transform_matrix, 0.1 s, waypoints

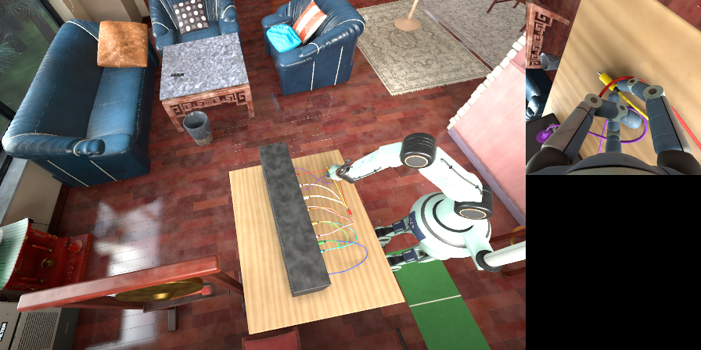R 451 -368 20, 13 -58 -80, -18 78 -60, 24, tips 0 29 102, 13 8 147, -13 8 147. Base. Camera 785 353 1254, 5 -51 -86, -99 6 -9
matrix: -0.975 -0.184 0.128 0.451 -0.224 0.782 -0.581 -0.368 0.007 -0.595 -0.803 0.020; gripper: 0.024; thumb: 0.000 0.029 0.102; index: 0.013 0.008 0.147; middle: -0.013 0.008 0.147
base: 0.000 0.000 0.000

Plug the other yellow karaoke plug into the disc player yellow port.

matrix: -0.974 -0.185 0.128 0.451 -0.225 0.782 -0.582 -0.367 0.007 -0.596 -0.803 0.021; gripper: 0.009; thumb: 0.000 0.028 0.102; index: 0.003 0.002 0.143; middle: -0.003 0.002 0.143
